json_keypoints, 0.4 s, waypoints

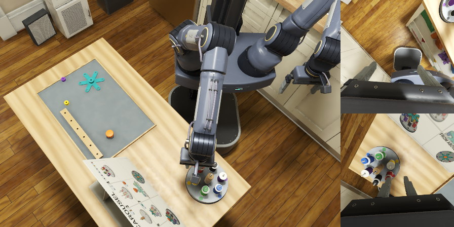R 571 -178 166, 0 0 -100, -10 -99 -1, 34. L 319 205 294, 0 0 -100, 0 -100 0, 110. Base. Camera 874 -314 1185, -45 5 -89, 1 100 5
{"right": {"points": [570.2, -178.9, 286.2, 573.6, -151.4, 166.4, 567.9, -205.3, 166.1]}, "left": {"points": [318.6, 205.6, 414.0, 318.6, 140.4, 294.0, 318.7, 270.4, 293.9]}, "base": [0.0, 0.0, 0.000]}

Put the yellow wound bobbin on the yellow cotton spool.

{"right": {"points": [490.5, -309.3, 271.5, 493.5, -282.1, 151.5, 487.8, -336.0, 151.4]}, "left": {"points": [318.4, 205.1, 414.1, 318.5, 140.1, 294.1, 318.7, 270.1, 294.1]}}
